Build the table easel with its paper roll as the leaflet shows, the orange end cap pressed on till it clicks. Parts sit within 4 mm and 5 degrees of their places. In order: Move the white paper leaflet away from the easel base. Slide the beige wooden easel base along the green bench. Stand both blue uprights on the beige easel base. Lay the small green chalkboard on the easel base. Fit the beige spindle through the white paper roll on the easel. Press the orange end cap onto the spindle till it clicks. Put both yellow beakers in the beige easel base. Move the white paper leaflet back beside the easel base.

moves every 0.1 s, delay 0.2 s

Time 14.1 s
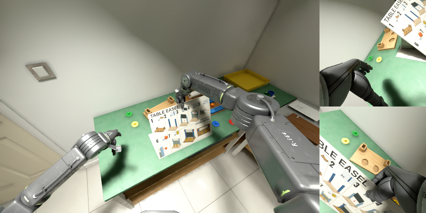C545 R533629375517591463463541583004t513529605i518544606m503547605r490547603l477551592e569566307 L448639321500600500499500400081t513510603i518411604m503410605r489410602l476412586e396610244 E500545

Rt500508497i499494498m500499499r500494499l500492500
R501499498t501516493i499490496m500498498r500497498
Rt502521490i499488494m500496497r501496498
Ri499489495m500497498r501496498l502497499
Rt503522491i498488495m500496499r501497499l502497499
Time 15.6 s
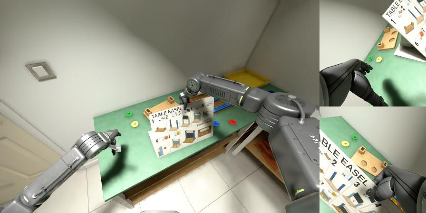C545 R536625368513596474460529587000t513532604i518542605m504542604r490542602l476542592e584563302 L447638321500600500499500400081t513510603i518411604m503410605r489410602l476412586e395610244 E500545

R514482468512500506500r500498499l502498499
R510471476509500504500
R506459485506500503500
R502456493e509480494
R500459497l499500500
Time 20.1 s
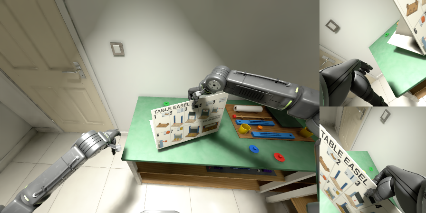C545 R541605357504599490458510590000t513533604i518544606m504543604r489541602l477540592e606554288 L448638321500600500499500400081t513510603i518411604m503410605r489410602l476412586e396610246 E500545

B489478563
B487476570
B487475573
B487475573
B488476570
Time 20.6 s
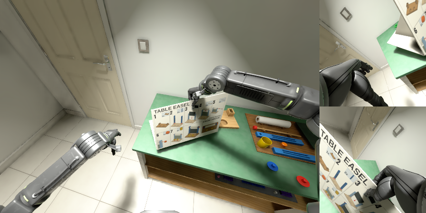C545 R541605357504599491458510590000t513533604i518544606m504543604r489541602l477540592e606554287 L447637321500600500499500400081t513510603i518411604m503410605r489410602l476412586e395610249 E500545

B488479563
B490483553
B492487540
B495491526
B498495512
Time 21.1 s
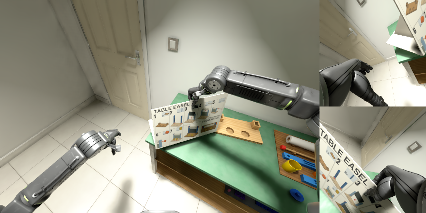C545 R541605357504599491458510590000t513533604i518544606m504543604r489541602l477540592e605554288 L447637322500600500499500400081t513510603i518411604m503410605r489410602l476412586e395610247 E500545

B502493513
B504485527
B506476544
B507473550
B507475545
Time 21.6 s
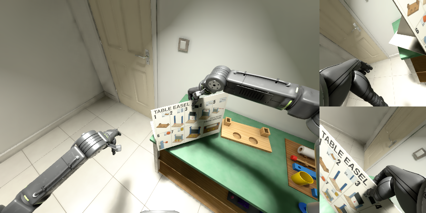C545 R542605357504599490459510590000t513533604i518544606m504543604r489541602l477540592e606554287 L448638322500600500499500400081t513510603i518411604m503410605r489410602l476412586e396610246 E500545

B504483529
B503491514
B506488513
B512475525
B518462539
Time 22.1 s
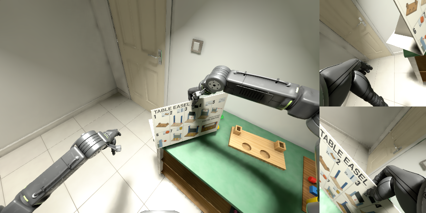C545 R541605357504599491458510590000t513533604i518544606m504543604r489541602l477540592e604554288 L447637321500600500499500400081t513510603i518411604m503410605r489410602l476412586e394610244 E500545

B521456544
B520457542
B516466534
B509480520
hold
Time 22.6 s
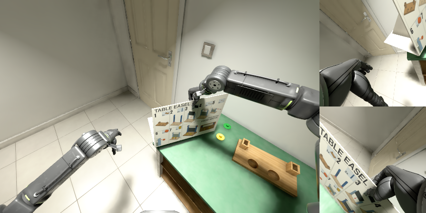C546 R541606357503599490458510590000t513533604i518544606m504543604r489541602l477540592e602554286 L447637321499600499499499400081t513510603i518411604m503410605r489410602l476412586e392610245 E500545

hold
hold
hold
hold
hold
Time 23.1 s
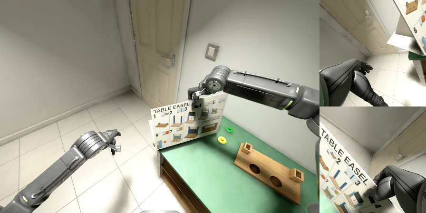C545 R541604357504599491458510590000t513533604i518544606m504543604r489541602l477540592e606554290 L448638321500600500499500400081t513510603i518411604m503410605r489410602l476412586e396610245 E500545

hold
hold
hold
hold
hold
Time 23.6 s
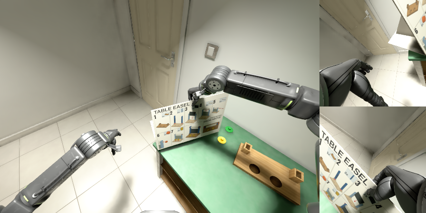C545 R541605357504599491458510590000t513533604i518544606m504543604r489541602l477540592e605554289 L447638321500600500499500400081t513510603i518411604m503410605r489410602l476412586e395610245 E500545

hold
R506498498500495500500
R511498496500490500500
R518498495500484500500
R522498495500480500500
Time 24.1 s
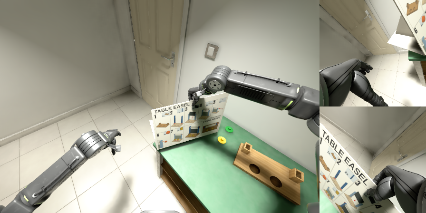C545 R542605357504599491456510589000t513533604i518544606m504543604r489541602l477540592e605554289 L447638321500600500499500400081t513510603i518411604m503410605r489410602l476412586e395610244 E500545

R525499495500478501500
R525503495500478501500
R520516496500482500500
R513528497501488500500
R506533497
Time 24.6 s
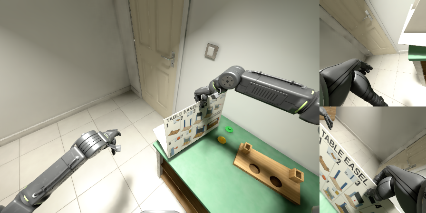C545 R551606355506599492434510574000t513533604i518544606m504543604r489541602l477540592e610556284 L447638321500600500499500400081t513510603i518411604m503410605r489410602l476412586e395610245 E500545

R502529498500497500500
R499523500499499499500e495506505
R496519503498500498500
R491514509496500497500
R487510515494500495500
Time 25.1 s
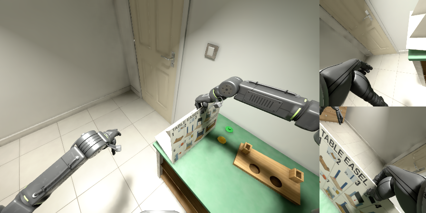C545 R553617355507599492428511569000t513533604i518544606m504543604r489541602l477540592e610560283 L447637321500600500499500400081t513510603i518411604m503410605r489410602l476412586e395610245 E500545

R484508519492500493500
R482507520492500493500
R483508519492500493500
R484508517493500494500
R486509516493500494500
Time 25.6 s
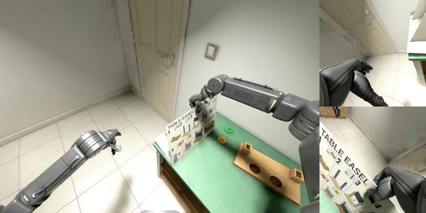C545 R548622362514597482429522567000t513533604i518544606m504543604r489541602l477540592e601561292 L447637321500600500499500400081t513510603i518411604m503410605r489410602l476412586e395610245 E500545

R487509514494500494500
R489509514494500494500
R489509513494500495500
R489509513494500495500
R490508512495500495500
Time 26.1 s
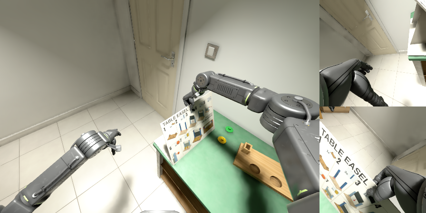C545 R543625368522594473431535564000t513533604i518544606m504543604r489541602l477540592e587563301 L448637321500600500499500400081t513510603i518411604m503410605r489410602l476412586e396610245 E500545

R492505508
hold
hold
hold
hold
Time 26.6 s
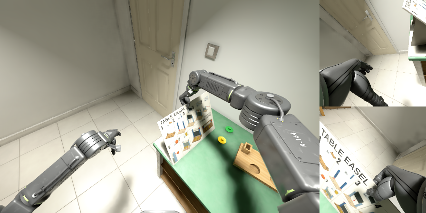C545 R540627372526591467433542562000t513533604i518544606m504543604r489541602l477540592e574565306 L448637321500600500499500400081t513510603i518411604m503410605r489410602l476412586e396610245 E500545

hold
Rt501510496i500495498m500498499r500499500
Rt500501500i500501500m500499500r500500501
Rt500499500m500501500r500501500l500501500
Rt500499500i500502501m500502500r500502500l500502500
Rt500499500i500503501m500503500r500503499l500503500
Rt500498499i500505500m500504500r500504500l500504500
Rt499492500i499512500m500509501r500509500l499512500
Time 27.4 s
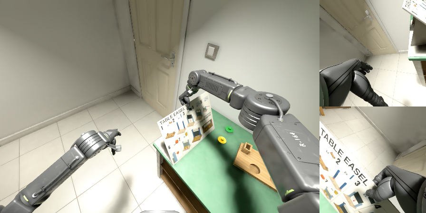C545 R540628372527591467433542562001t513530605i518544606m504543604r489542602l477541592e574565306 L448637321500600500499500400081t513510603i518411604m503410605r489410602l476412586e396610245 E500545

Rt499487500i500515499m500513501r500517500l500516500
Rt499483500i500517499m500517501r500520500l500521500
Rt500486500i500515498m500514500l500515500
Rt500492500i500509499m500511500r500511500l500512500
Rr500505500l500507499
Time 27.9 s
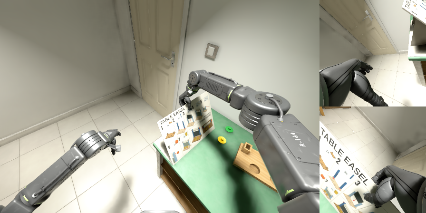C545 R540628372526591468433542562027t512519605i517559606m504557605r489558602l477557592e574565306 L448637321500600500499500400081t513510603i518411604m503410605r489410602l476412586e395610245 E500545

hold
hold
Rl500501500
hold
hold
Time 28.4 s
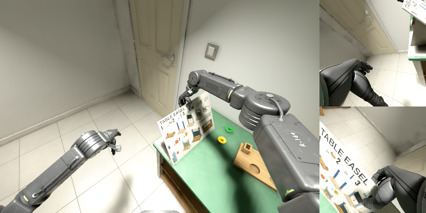C545 R540628372526591468433542562045t512510605i517568605m504568605r489568602l477571592e574565306 L448637321500600500499500400081t513510603i518411604m503410605r489410602l476412586e395610245 E500545

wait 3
R499494500
R496484504
R493473508
R490466510
R489464511
R490466510
R493474507
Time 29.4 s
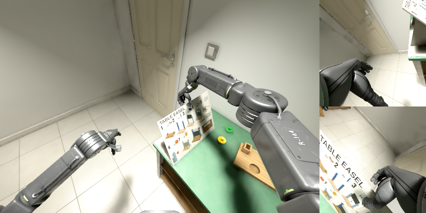C545 R538621375526591468433541562045t512510605i517568605m504568605r489568602l477571592e570562307 L447637321500600500499500400081t513510603i518411604m503410605r489410602l476412586e395610245 E500545

R496484503
hold
hold
hold
hold
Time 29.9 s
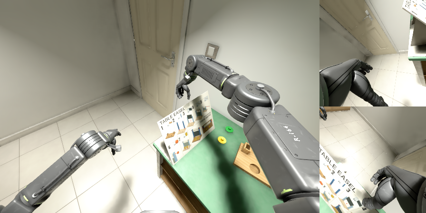C545 R535612378526591468433542562045t512511605i517568605m504568605r489568602l477571592e564558309 L448637321500600500499500400081t513510603i518411604m503410605r489410602l476412586e396610245 E500545

hold
hold
hold
R502499497
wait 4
R501499486e519494498
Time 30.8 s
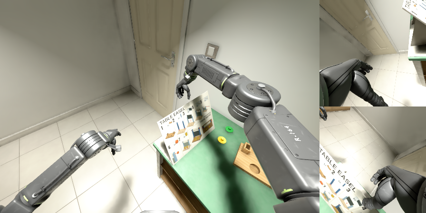C545 R535612378526591468433542562045t512511605i517568605m504568605r489568602l477571592e564558309 L448637321500600500499500400081t513510603i518411604m503410605r489410602l476412586e395610245 E500545

R501499473e539488492
R501500463e548486489
R502500461e541489489
R501500470e527492491
Re513498496
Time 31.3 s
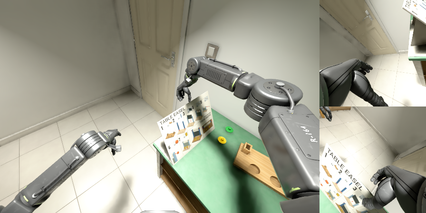C545 R536612371527591468434541562045t512511605i517568605m504568605r489568602l477571592e574555306 L448638321500600500499500400081t513510603i518411604m503410605r489410602l476412586e396610244 E500545

hold
hold
hold
hold
B499498497
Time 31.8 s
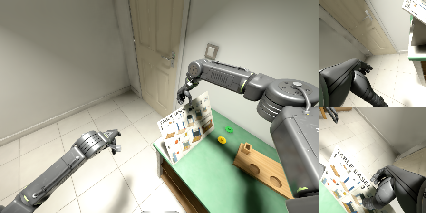C545 R535612365527591468433542562045t512511605i517568605m504568605r489568602l477571592e581553304 L448638321500600500499500400081t513510603i518411604m503410605r489410602l476412586e396610244 E500545

B495494487
B489488472
B483482457
B479476445
B475472436
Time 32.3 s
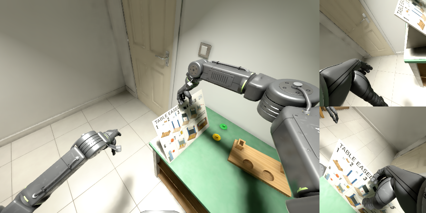C546 R536612365527591467434542562045t512511605i517568605m504568605r489568602l477571592e583553303 L448638321500600500499500400081t513510603i518411604m503410605r489410602l476412586e397610243 E500545

B472470430
B470469427
B470469426
B472470429
B475473436
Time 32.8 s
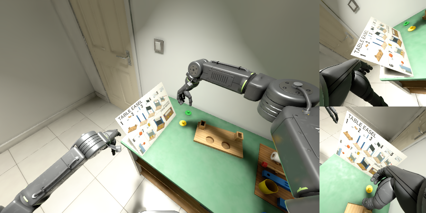C545 R535612365526591467433542562045t512511605i517568605m504568605r489568602l477571592e576553307 L447638321500600500499500400081t513510603i518411604m503410605r489410602l476412586e392610242 E500545

B479477445
B483481457
B488487470
B494494485
B499496491
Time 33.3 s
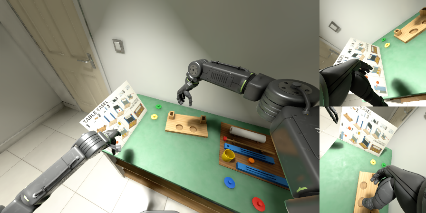C545 R535612365526591468433541562045t512511605i517568605m504568605r489568602l477571592e578554306 L447638322500600500499500400081t513510603i518411604m503410605r489410602l476412586e393610245 E500545

B499491485
B497483471
B495475456
B494468444
B492463435
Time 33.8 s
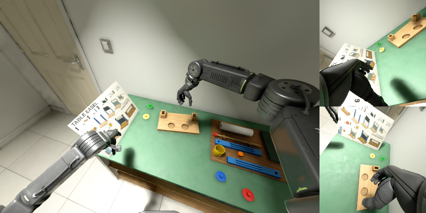C546 R537612365527591467434542562045t512511605i517568605m504568605r489568602l477571592e581554305 L449638321501600499499499400081t513510603i518411604m503410605r489410602l476412586e397610242 E500545

B491460429
B491458426
B491458426
B491460429
B492464435
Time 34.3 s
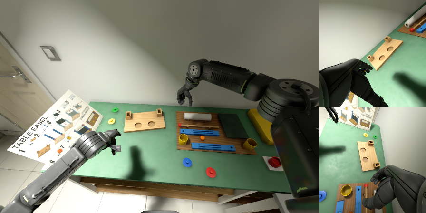C545 R535612365527591468433542562045t512511605i517568605m504568605r489568602l477571592e576553306 L447638321500600500499500400081t513510603i518411604m503410605r489410602l476412586e392610241 E500545

B494469445
B495476456
B496483470
B498491484
hold
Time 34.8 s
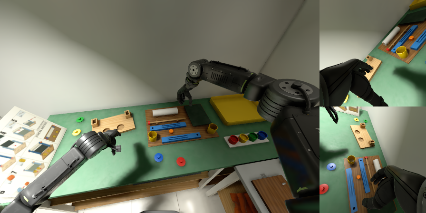C545 R535612365526591468433541562045t512511605i517568605m504568605r489568602l477571592e577553305 L447638321500600500499500400081t513510603i518411604m503410605r489410602l476412586e393610243 E500545

hold
hold
hold
hold
hold
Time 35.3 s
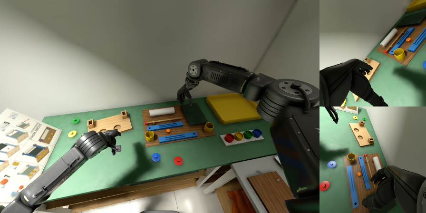C545 R536612365527591467433542562045t512511605i517568605m504568605r489568602l477571592e581554304 L448638321500600500499500400081t513510603i518411604m503410605r489410602l476412586e396610244 E500545

hold
hold
hold
R500501499 L500501499
R501506498e498508501 L501506499e501508501
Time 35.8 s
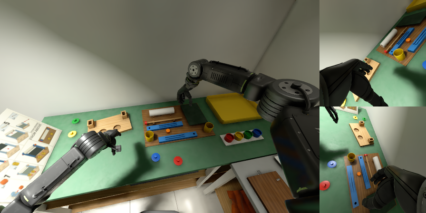C545 R535612365526591468433542562045t512511605i517568605m504568605r489568602l477571592e581554304 L448638321500600500499500400081t513510603i518411604m503410605r489410602l476412586e396610245 E500545

R501514498e498516501 L501514499e501516501
R501523499e498524501 L501523499e501524501
R500531499e498530501 L500531499e501528499
R500533499e498531501 L500533499e501529499
R500531499e498531501 L500531499e501529500
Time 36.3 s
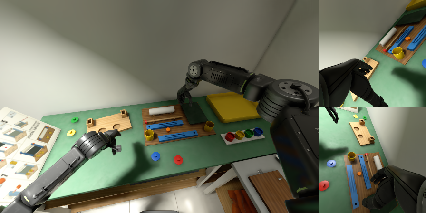C545 R535613365526591468433542562045t512511605i517568605m504568605r489568602l477571592e581553304 L448638321500600500499500400081t513510603i518411604m503410605r489410602l476412586e396609245 E500545

R501527499e498529501 L500528499e500528501
R501526498e499529501 L500527499e500528501
R501527498e499529501 L500527499e500528501
R500527499e498529501 L500527499e501528501
R500527499e498528501 L500527499e501528501
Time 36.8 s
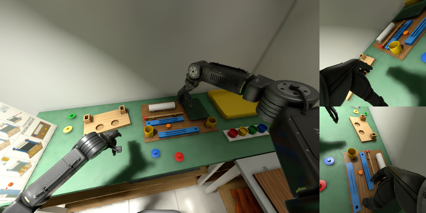C545 R536614365526591468433542562045t512511605i517568605m504568605r489568602l477571592e581553304 L448640321500600500499500400081t513510603i518411604m503410605r489410602l476412586e396609244 E500545

R500526499e498528501 L500526499e501528501
R501526499e498528501 L501526499e501528501
R501523499e499526501 L501523499e500527502
R501518499e499522500 L501518499e500524504
hold
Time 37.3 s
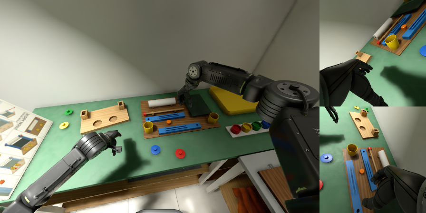C545 R536614365527591468433542562045t512511605i517568605m504568605r489568602l477571592e581553304 L448640321500600500499500400081t513510603i518411604m503410605r489410602l476412586e396609244 E500545

hold
R500500498
R500500498
hold
L500500499
hold
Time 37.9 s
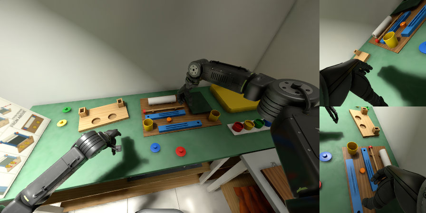C545 R536612365526591468433541562045t512511605i517568605m504568605r489568602l477571592e581553304 L448638321500600500499500400081t513510603i518411604m503410605r489410602l476412586e396610245 E500545

hold
Li501500500r500511501l500503502
Li502500500m501500500r500539494l501520506
Lm502500500r501552474l505547495
Lr502543458l506552471
Lr502521460l504535461
Lr500504477l501511470
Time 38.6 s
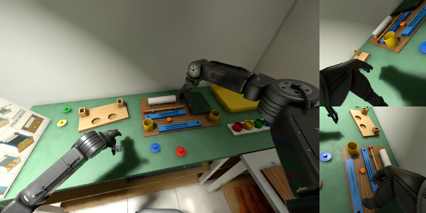C545 R535612365526591468433542562045t512511605i517568605m504568605r489568602l477571592e581554304 L447638321500600500499500400081t513510603i519411604m505410605r490455589l479446589e395610245 E500545

Lr500500491l500500486
Lt500499500i500503501m500501500r500500497l501499495
R505502492502503501500 L497498504501503501500t500495501i500506501m500505500e494493505
R512505483505507502500 L492498511501508502500e485483510
R520509471509511504500 L486497519502513503500t500495501m500505500e480476514
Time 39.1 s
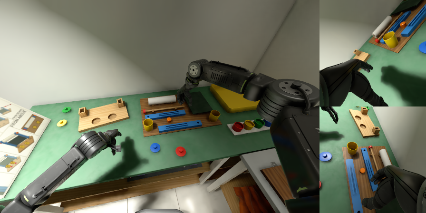C545 R535612365526591468433541562045t512511605i517568605m504568605r489568602l477571592e581554304 L447638321500600500499500400081t513510603i520412605m505411605r491466556l482468551e396610245 E500545

R526513461511515505500 L481496526502518503500t500493501i500502500m500502500l500500499
R529515454513517506500 L478495530503521504500t500499500i501500500m500502500
R530516450513519507500 L476494533504522504500
R530516449514519507500 L475494534504523504500t500502500
R530516449514519507500 L475494534504523504500
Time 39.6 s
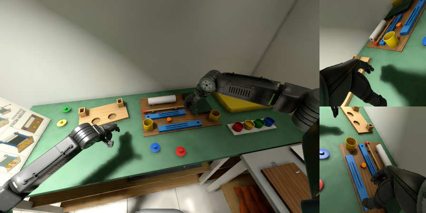C545 R544617353517596477444529578045t512511605i517568605m504568605r489568602l477571592e598553295 L441637331496600503478502402073t513503605i520418605m505417605r491466556l482468550e389602249 E500545

R529516450514519507500 L474494534504523504500i499500500
R528516452513518507500 L475494534504523504500
R525514458512516506500 L474494534504523505500
R521511465509513505500 L475495534504523505500
R514507476506509503500 L475495534504524505500
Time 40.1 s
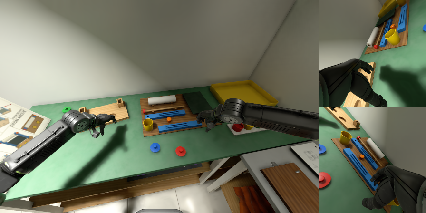C545 R555624335504600494465507593045t512511605i517568605m504568605r489568602l477571592e618557273 L431635345492599509448504414075t513504605i520417605m505417605r491466556l482468550e385594256 E500545

R508504486503505502500 L475495534504524504500
L474495534504524504500
L474495534504523505500
R500500499 L475496534504523505500
L476497533504523505500
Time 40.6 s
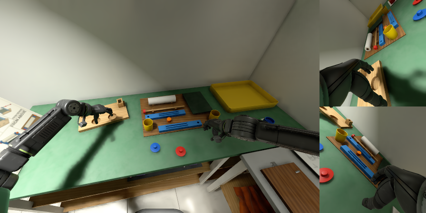C545 R560626327500600500475499597045t512511605i517568605m504568605r489568602l477571592e624560261 L421633359491598516423503436075t513504605i519417605m505417605r491466556l482468550e388591266 E500545

L479507529503521504500
L483520524503517504500
L489531515502512503500
L494534507
L497527502
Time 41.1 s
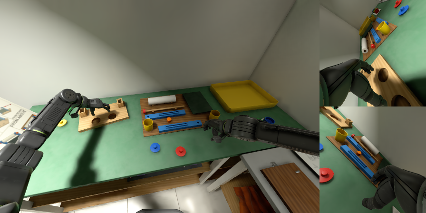C545 R560626327500600500475500597045t512511605i517568605m504568605r489568602l477571592e624560261 L412636372491597523408501460075t513504605i519417605m505417605r491466556l482468550e398590280 E500545

L499516499
hold
hold
hold
hold
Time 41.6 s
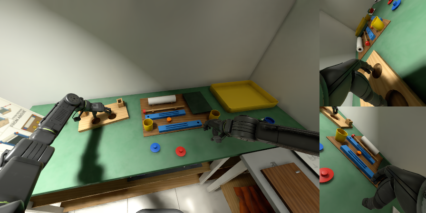C545 R560626327500600500475500597045t512511605i517568605m504568605r489568602l477571592e624560261 L411645373491597524407500464075t513504605i519417605m505417605r491466556l482468550e403591284 E500545

hold
hold
hold
R499499500 L500498498
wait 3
L500508498
L500517497501500500500
L501523497
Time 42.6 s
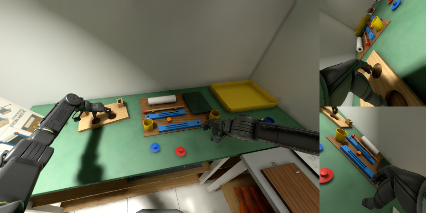C545 R559626327500600500475500597045t512511605i517568605m504568605r489568602l477571592e624560261 L411644373491597524407500464075t513504605i519417605m505417605r491466556l482468550e403591284 E500545

R500500499 L501522498
L501515499
L500508499
hold
hold
